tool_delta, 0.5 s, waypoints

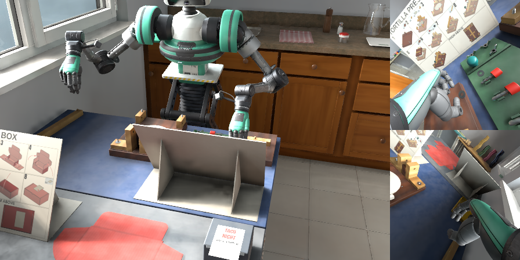R -500 576 1478, 0 100 0, -5 0 -100, 27, tips 15 26 124, 24 68 125, 6 68 125, -10 40 66, -22 39 59. L 159 742 1290, 0 100 -1, 27 1 96, 15, tips 17 -26 106, 17 -68 108, 6 -43 74, -10 -41 66, -21 -39 60. Base. Camera 1542, 0 46 89, 100 0 0

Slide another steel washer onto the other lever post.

R500500500t500500500i500499500r500500500l500500500 L504501531499500501501t501500500i500500500m500500500r500500499l500500500 B500500500
